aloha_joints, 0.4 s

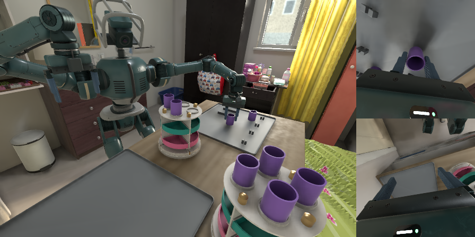R joints 134 56 -99 105 -58 110 38, 370 -261 1068, 0 0 -100, -26 96 0, 110. L joints 111 62 -117 84 -79 83 -35, 494 412 842, 0 0 -100, -81 -58 0, 43. Torso joints 258. Base. Camera 970 -287 1240, -72 52 -46, 57 82 2
[1.943, 1.074, -2.047, 1.467, -1.381, 1.441, -0.610, 0.39, 2.343, 0.973, -1.725, 1.836, -1.014, 1.917, 0.661, 1.00, 0.258, 0.000, 0.000, 0.000]

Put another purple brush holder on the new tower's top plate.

[1.964, 1.074, -2.036, 1.466, -1.376, 1.471, -0.608, 0.32, 2.343, 0.974, -1.725, 1.837, -1.014, 1.917, 0.661, 1.00, 0.258, 0.000, 0.000, 0.000]
